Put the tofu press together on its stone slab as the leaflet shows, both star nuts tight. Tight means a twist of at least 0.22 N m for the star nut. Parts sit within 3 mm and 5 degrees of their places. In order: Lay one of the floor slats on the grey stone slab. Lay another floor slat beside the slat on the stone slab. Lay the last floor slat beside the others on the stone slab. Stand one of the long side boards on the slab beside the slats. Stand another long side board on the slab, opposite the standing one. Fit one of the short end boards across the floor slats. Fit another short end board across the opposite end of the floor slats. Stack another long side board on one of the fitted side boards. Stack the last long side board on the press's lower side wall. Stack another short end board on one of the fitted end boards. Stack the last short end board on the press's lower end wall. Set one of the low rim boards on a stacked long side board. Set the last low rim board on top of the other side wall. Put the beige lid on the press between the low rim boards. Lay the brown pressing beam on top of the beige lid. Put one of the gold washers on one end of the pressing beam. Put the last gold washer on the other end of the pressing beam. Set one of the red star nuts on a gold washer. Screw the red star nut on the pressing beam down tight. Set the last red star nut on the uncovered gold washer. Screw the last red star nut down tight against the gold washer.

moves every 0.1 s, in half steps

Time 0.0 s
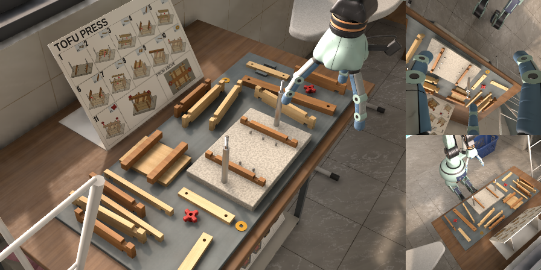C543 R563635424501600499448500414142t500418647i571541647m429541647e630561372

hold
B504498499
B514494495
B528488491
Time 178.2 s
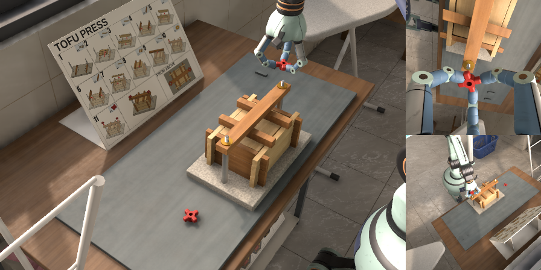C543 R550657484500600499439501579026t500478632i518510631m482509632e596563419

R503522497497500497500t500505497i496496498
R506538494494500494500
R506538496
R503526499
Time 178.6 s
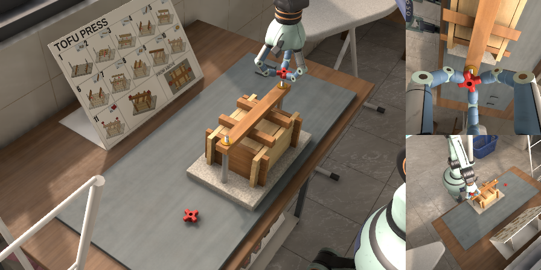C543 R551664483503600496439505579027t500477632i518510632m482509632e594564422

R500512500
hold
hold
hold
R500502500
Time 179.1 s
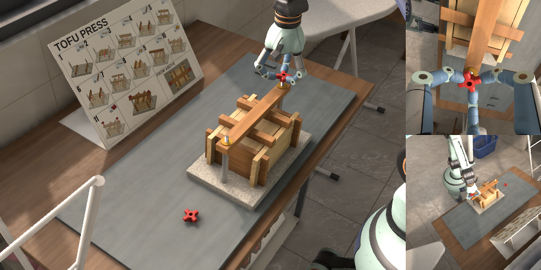C543 R551665483503600496439505579027t500477632i518510632m482509632e594564423

R500508500
R500510500
R500512500
R501512498
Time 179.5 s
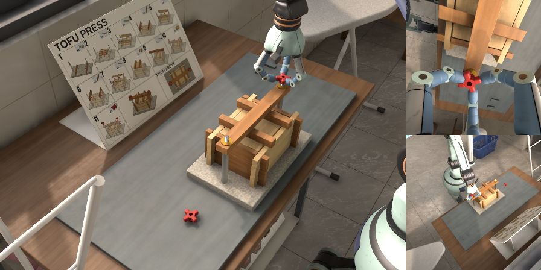C543 R551667483503600496439505579027t500477632i518510632m482509632e593564423

R500510500
R500508500
R500500500i497495499m504495498
hold
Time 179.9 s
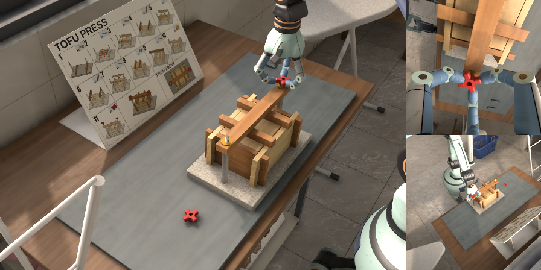C543 R551668483503600496439505579027t500477632i518509632m482509632e593565424

hold
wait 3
R502502501498538499500
R504502501498576499500
R506502500501590498500
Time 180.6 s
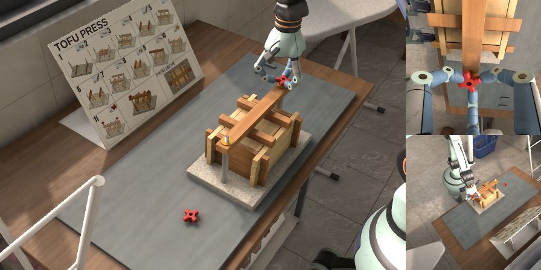C543 R551668484502600495462506592027t500477632i519509632m482509632e593565424

R506502500501590498500
R507502498500590500500
R505502498500590500500
R506502496500592500500
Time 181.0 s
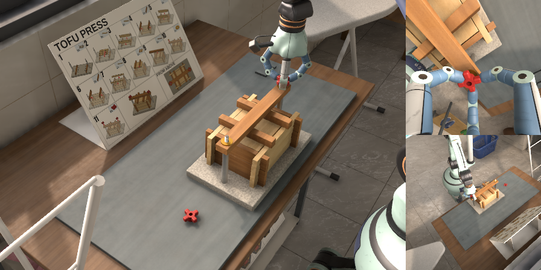C543 R552668484499600495529505595027t500477632i519509632m482509632e594564423

R506502496500590500500
R504502495500590500500
R504502495500584500500
R501502496500552500500
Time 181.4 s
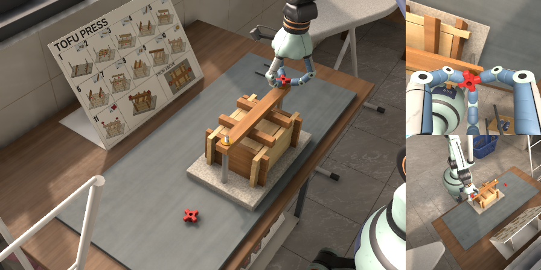C543 R553668483496600497582505557027t500477632i519509632m482509632e596563421

hold
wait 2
R498500499t500503498i498498499m501498499
R498498499t500499500i499500500m501500500
R500492500t500498500i502501500m498501500
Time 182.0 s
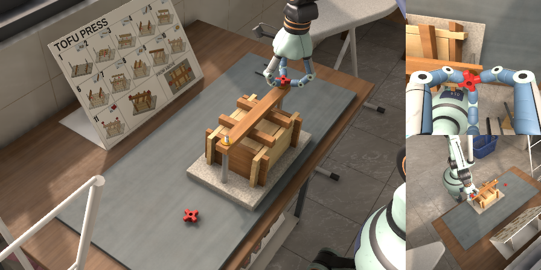C543 R553668483496600497586505550028t500476632i519509632m482510632e596563420

R500486500t500496500i504502500m496502500
R500478500t500491500i509505500m490506500
R500474500t500487508i519512514m480512514
R502480501501500496500t500479514i518512514m481512514
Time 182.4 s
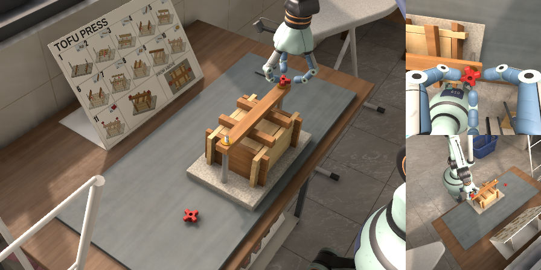C543 R553664483496600497586505551049t500467635i529515636m472516636e597563419

R504490501505500493500t500485512m487508510
R507502505504500495500i505504503m495503503
R514510509t500496502m498501501
R518510510501500498500t500499499
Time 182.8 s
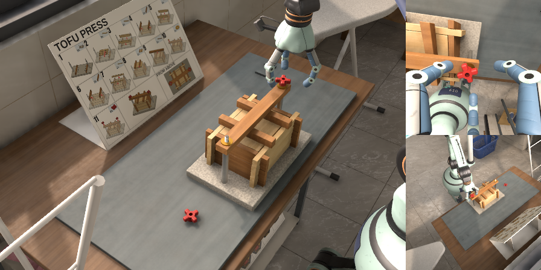C543 R555664484499600499586501551080t500452647i542524647m459524646e597563419

R513504513501498498500t500500499
R500502530500484500500
R494502547500470500500
R501502551500464500500
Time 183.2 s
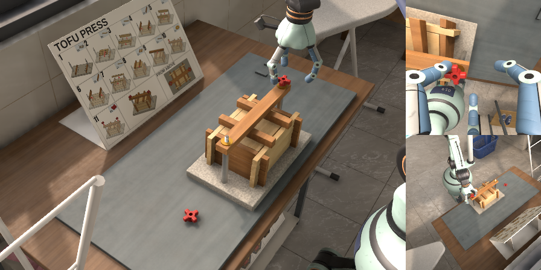C543 R556664490500600499579501561082t500450646i542524647m458524647e595564423

R514500545502462501500t500502500
R526500528502462501500
R531500509502462501500t500504500
R525502490501462498500
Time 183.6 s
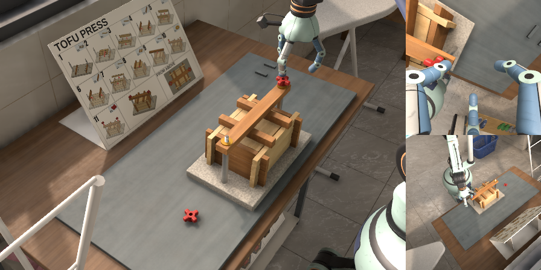C543 R560664496499600499559501581081t500451647i542524647m458524647e594565426

R513500475501462498500t500503500
R492500463500460500500
R474500464500460500500
R456500474500462500500t500497500
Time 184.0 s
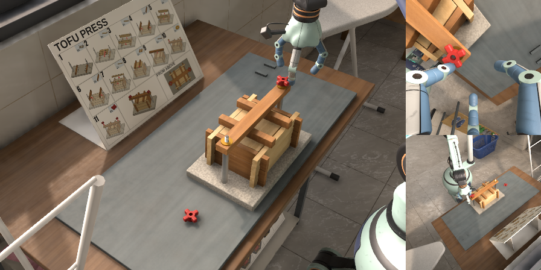C543 R560665490500600500533500594078t500456646i542524647m458524647e596564422

R445500487500462500500t500496501
R441502505500462500500t500495501
R446502522500462500500t500496500
R462502538500464500500t500498500
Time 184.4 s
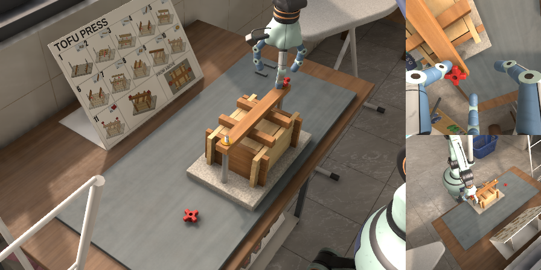C543 R548665490501600500504500600082t500450647i542524647m458524647e592565426

R479502543499464502500
R498500537499462502500t500502500
R514500528502462501500t500504499
R525500508502464501500t500505499
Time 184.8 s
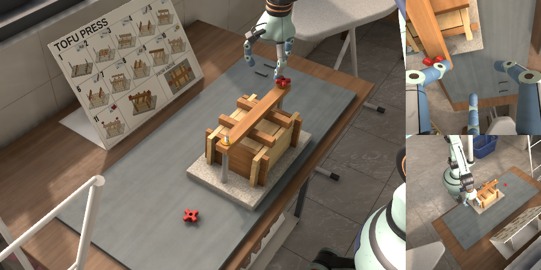C543 R546665498500600499476500597082t500450647i542524647m458524647e589568431

R529500489500462500500t500504500
R523500470500462500500t500501500
R509502456500462500500t500498500
R488500449501462498500
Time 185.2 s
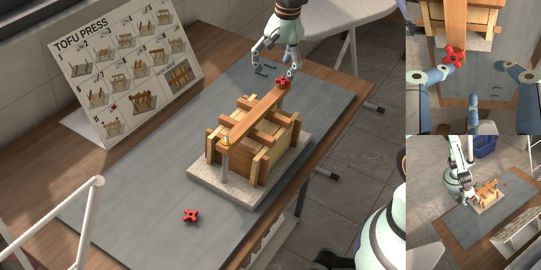C543 R551665493499600499449500586078t500456646i542524647m458524647e592566427

R471500450501462498500t500495501
R456500462500462500500t500495501
R448500478499464502500
R448500497499464502500
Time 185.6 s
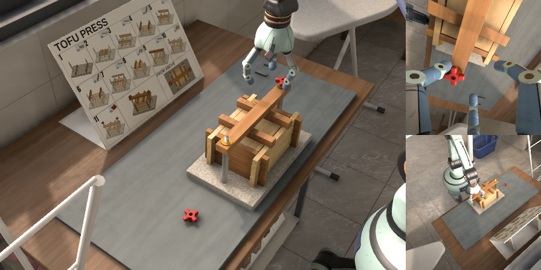C543 R542665485500600500426500568082t500449647i542524647m458524647e592565424

R457502515500464500500
R473502524500462500500t500503500
R490502528500462500500t500504500
R511500523500464500500t500505500
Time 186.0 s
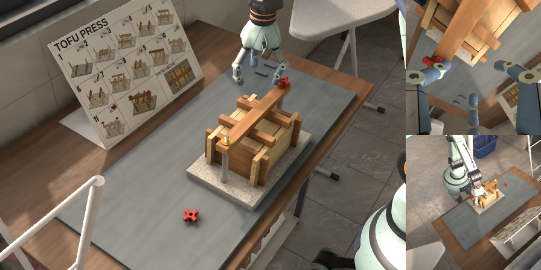C543 R536665489500600500411500545082t500450647i542524647m458524647e587568429

R529500514500462500500t500503499
R538500494500460500500
R539500473500462500500
R530500455500462500500t500497500
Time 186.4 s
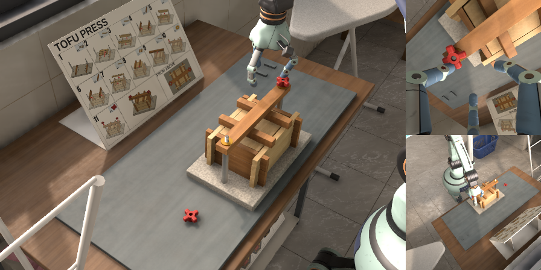C543 R543665488500600500401500517078t500456646i542524647m458524647e591566426

R518500449500466500500t500495501
R508500465500478500500
Rt500497501
hold
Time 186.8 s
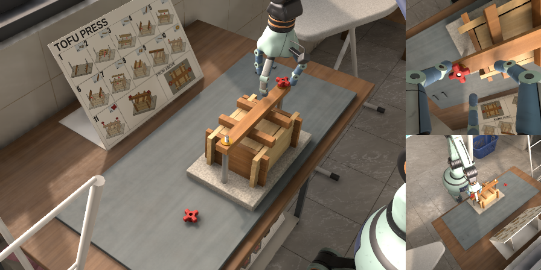C543 R545665481500600500400500499081t500451647i542524647m458524647e594564421

hold
R489500477498486499500
R479498457498468499500
R469498460500462500500t500502499
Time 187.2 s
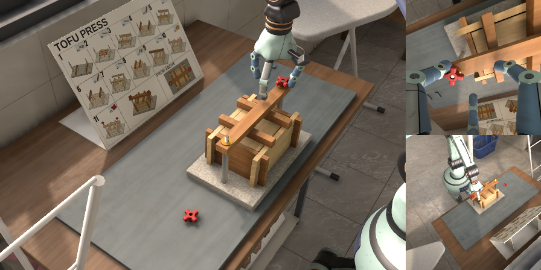C543 R543665477500600499401500488083t500449647i542524647m458524647e595563420

R462500474500462500500t500503499
R463502496500464500500t500504499
R472502514500462500500t500505500
R492500525499462502500t500505500
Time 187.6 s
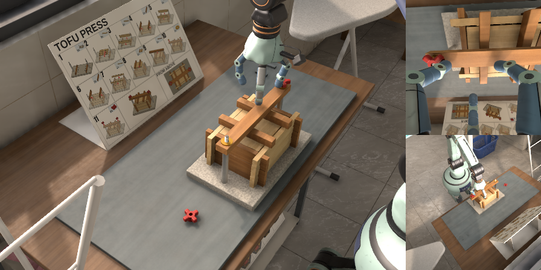C543 R536665475501600499408500461081t500452646i542524647m458524647e592564422

R511500529499462502500t500503500
R530500523500462500500
R544500513500462500500t500498500
R553500495500460500500t500496501
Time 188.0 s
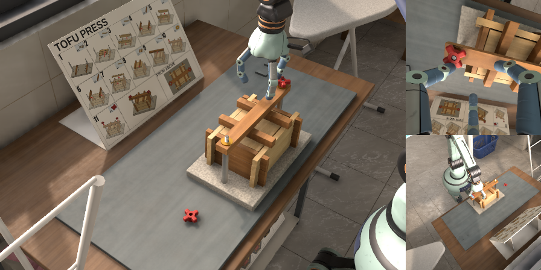C543 R541665479500600499423499436077t500457646i542524647m458524647e593564422

R553500476500460500500t500495501
R542500459500464500500t500495501
R527500452500466500500t500496500
R514500467501478498500
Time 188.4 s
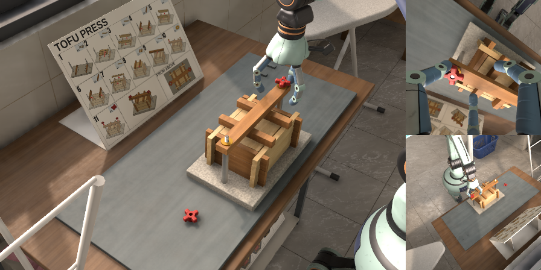C543 R550665472500600499445499416082t500449647i542524647m458524647e600562414

hold
Rt500503500
Rt500504500
R503500499t500500499i495497498m505497498
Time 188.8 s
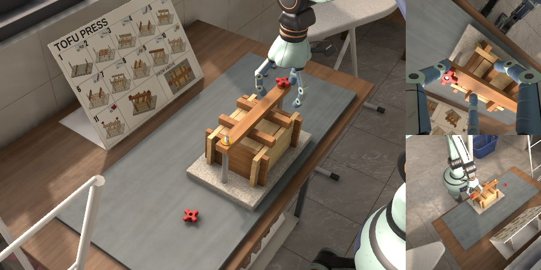C543 R551665470501600499447500415083t500449647i542524647m458524647e601562413

R510496497t500499500i489494491m511494491
R515494501i490494490m510494490
R509496522500504500500t500504500i494497496m506497496
R500500544500510500500t500515498i491495500m509495500
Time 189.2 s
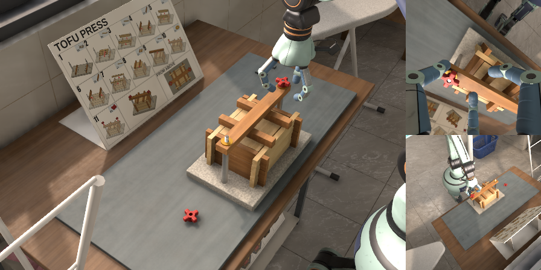C543 R553664472500600499446499416066t500449647i531518638m469518638e601561413

R494502555500512500500t500509498i497498495m503498495
R494504553500510500500t500510492i499499494m501499494
R498506531t500509489i501501495m499501495
R499510510t500512492i497499499m503499499
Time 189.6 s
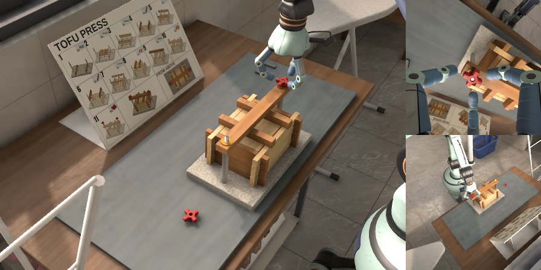C543 R552665482500600498441499420051t500464639i528516634m473516633e596563420

R500514500t500513496i486492492m514492492
R500516500t500498501i501500499m499500499
R500514500t500497497i504502500m496502500
R500512500t500495498i509505503m491505503
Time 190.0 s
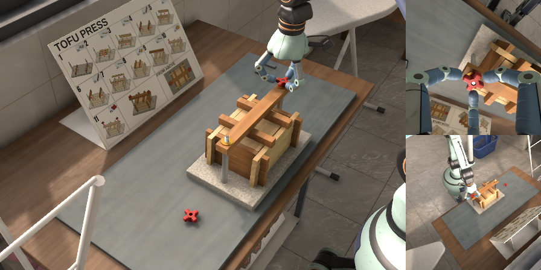C543 R552668482500600499441499419042t500469636i524514631m476514631e595564421

Ri504502501
Rt500499499m498501501
Rt500500499
hold
Rt500505500i495498500m505497500
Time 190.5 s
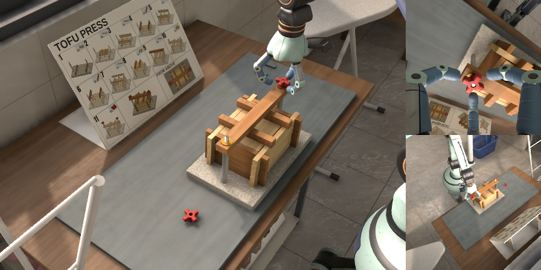C543 R552669482500600499441499419048t500468633i528516632m472516633e595564421

hold
Rt500503500i496498500
Rt500507500i496497500m505497500
Ri496497500
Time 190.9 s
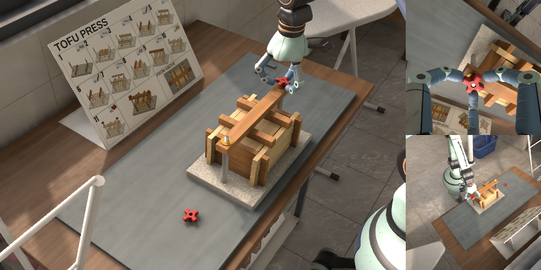C543 R552669482500600499441499419035t500475633i522513632m478513633e595564421

Ri496498500m504497500
Rt500498499i498499500m501500500
Rt500505496i492495495m508495495
Rt500512492i485491489m516491488
Rt500517490i481488485m520488484
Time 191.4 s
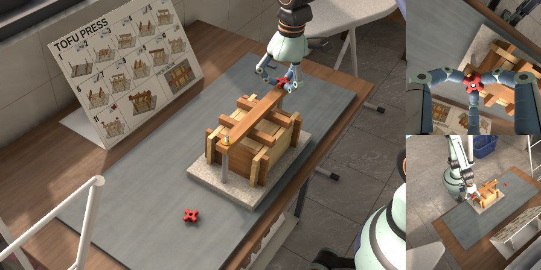C543 R552669482500600499441499419026t500476632i516511631m484511630e595564421

Ri485489488m515489488
Rt500518491i487488490m513487490
Ri488487490m512487490
hold
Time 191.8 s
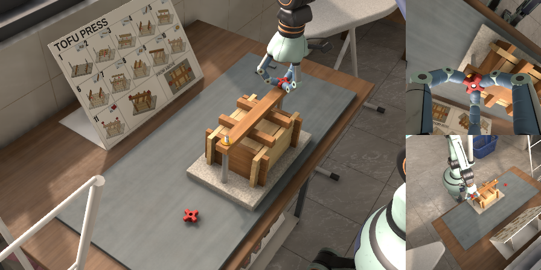C543 R552669482500600499441499419022t500477632i512511630m488511630e595564421

hold
Ri489486488m511486488
hold
hold
R501496498
Rt500517489i490485489m510485489
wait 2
R500496500500538500500
R500496500500578500500
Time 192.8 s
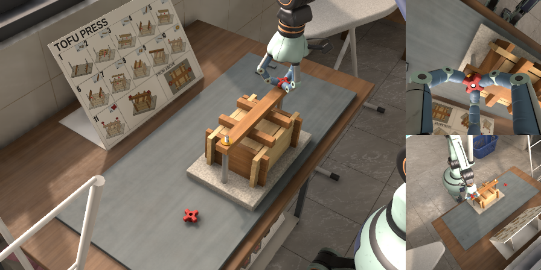C543 R552669482501600499432500427021t500476632i512510631m488510631e595564421

R500496500500590500500i491485489m509485489
R500496500500592500500
R500496500500592500500
R500496500500590500500t500518488i492485489m508484489
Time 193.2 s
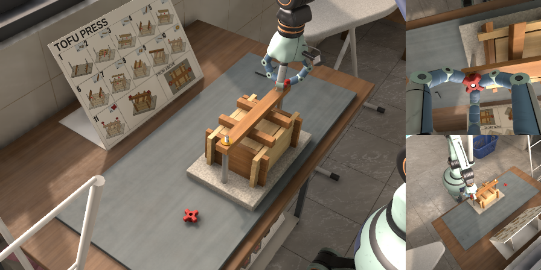C543 R552669482501600499401501487021t500476632i512510631m488510631e595564421

R500496500500590500500
R503496499500592500500
R503496499499592502500i493485489m507484490
R501496498500590500500
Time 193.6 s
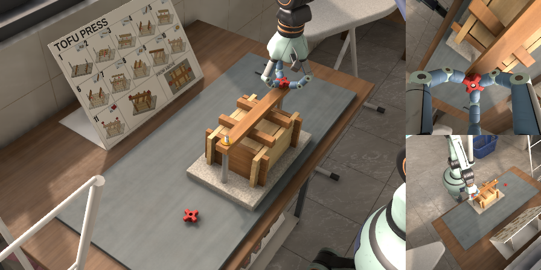C543 R552669482501600499415501553021t500476632i513509631m488510630e595564421

R501496498500590500500
R501496498502590501500
R501496498502590501500i493485490m506484491
R501496498500590500500
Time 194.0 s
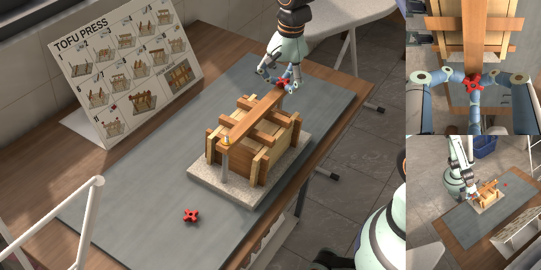C543 R552669482501600499467501594021t500476632i513509631m488510631e595564421

R501496498500592500500i494485490m505483491
R501496498502590501500
R498500499500468500500
R498500499
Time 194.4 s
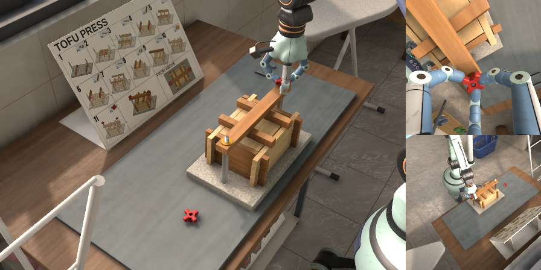C543 R552669482501600498499502600021t500475633i514509630m488509630e595564422

hold
Ri496484491m506487492
hold
R503498499502508501500
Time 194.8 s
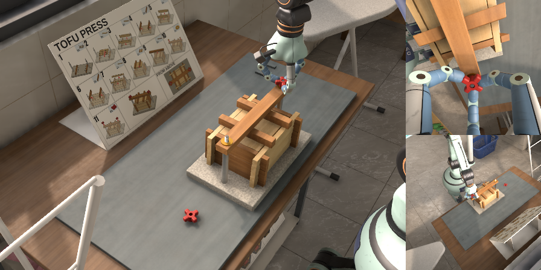C543 R552669482501600498489502599021t500475633i512509630m487507631e594564422

R503498499502530501500
R503500499500544500500
R501500498500542500500
R499500497502532501500
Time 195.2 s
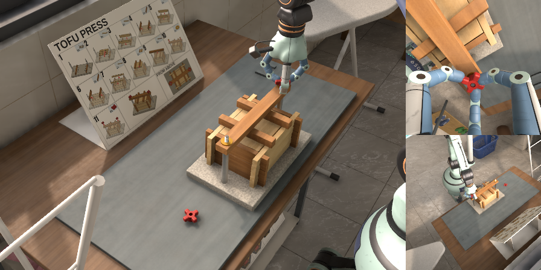C543 R552669482501600498518502598021t500475633i515507630m490510630e595564422

Rt500520487i493487492m503483492
hold
R496498499501502498500
hold
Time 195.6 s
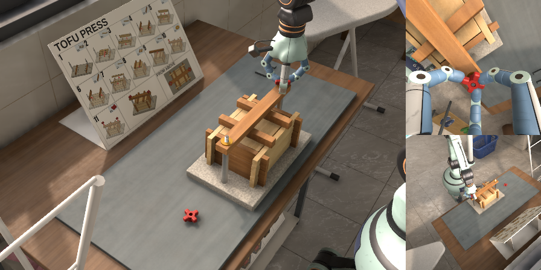C543 R552669482501600498521502598021t500475632i515506630m490511630e595564421

hold
R498500499500500500500
hold
R498500499
hold
Rt500514492i494493495m501488495
Rt500503498i498498499m500497499
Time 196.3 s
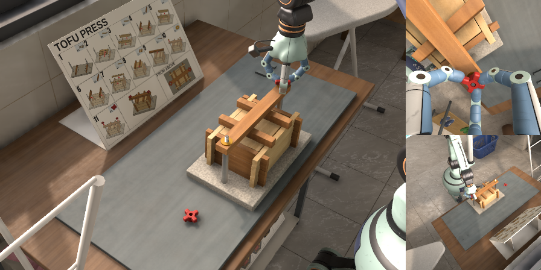C543 R552669482501600498521502598022t500475633i515507631m490511630e595564422

R496498499502502501500t500498500i501500500m499501500
Rt500497500i503501500m497501500
Rt500494499i507504500m491503500
Rt500491502i513508501m483506501
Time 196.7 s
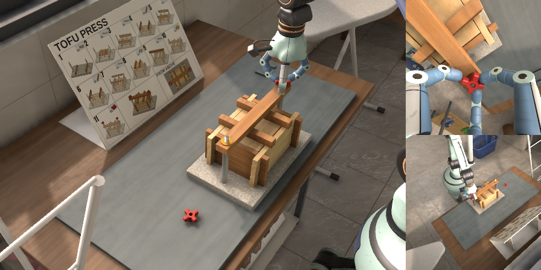C543 R552669482500600498522501598033t500470632i519510631m485515630e595564421

Rt500494501i512508501m481506501
Rt500499500i506505501m483504501
R500498500t500502499m495499501
R500488500m501497501
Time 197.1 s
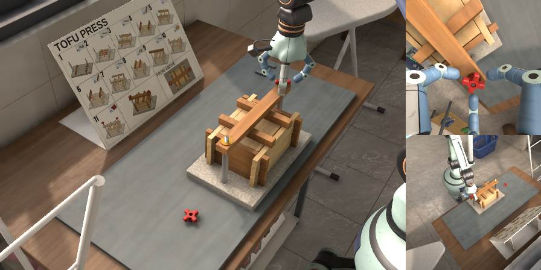C543 R552669482501600499522501598052t500467633i528516632m469518632e595564421

R500478500m504497501
R500472500t500501500
R499474502
R500484500
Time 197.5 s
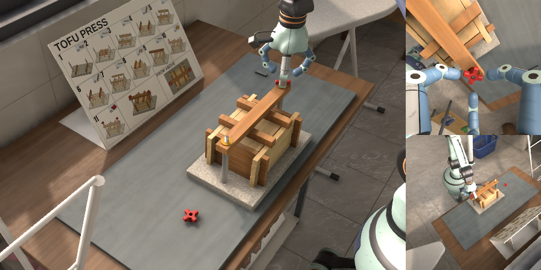C543 R552663482500600499522501598048t500468633i528516632m472516633e596563419

hold
R500500500
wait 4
R500502500
hold
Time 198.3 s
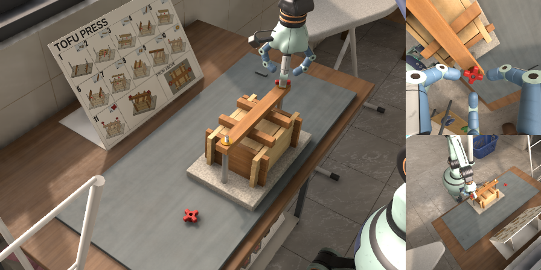C543 R552663482501600499522501598048t500468633i528516632m472516633e596563419

hold
R490486486500494500500t500501500i498499501m502499500
R475474468500486500500t500504500i496498501m504498500
R451480439500474500500
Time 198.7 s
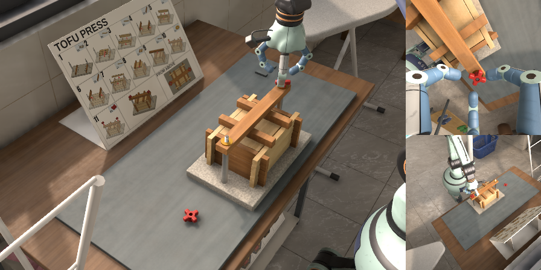C543 R548660477501600499514501599043t500470633i525515633m475515633e598563417

R432490415500464500500
R423496404498456499500
R421498399497452501500t500501500
R416500395497446501500
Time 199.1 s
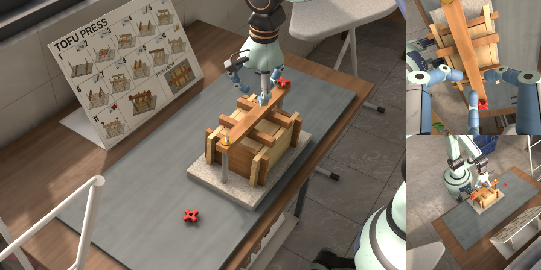C543 R531659456501600499481501598040t500472633i524514633m476514633e598562415

R416500395497444501500
R418500395497442503500
R418502395497440503500
R421512399497442501500
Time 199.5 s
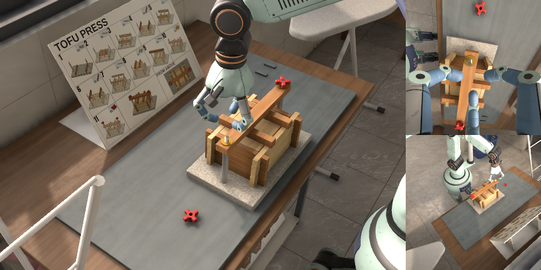C543 R514659434501600500441501580039t500473633i524514633m476514633e592564416

R422524401497442501500
R426548407497442503500
R435572414497444503500
R450594432497446501500
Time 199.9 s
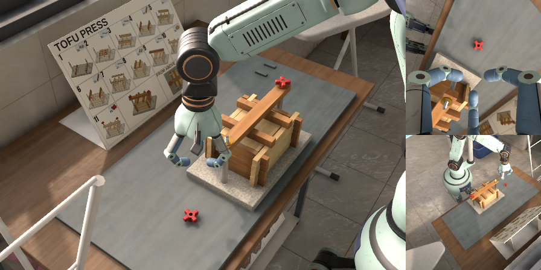C543 R499671415501600499413502549039t500473633i524514633m476514633e577568415

R461612448497448501500
R475618468499456504500
R488616481499462504500
R497592490499472502500
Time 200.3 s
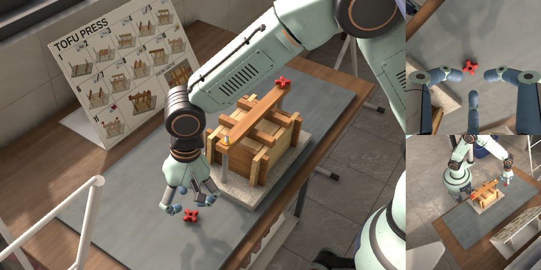C543 R494695408501600499402501519039t500473633i524514633m476514633e561577413

R499562497499484502500
R500532500
hold
R502502501500500500500
hold
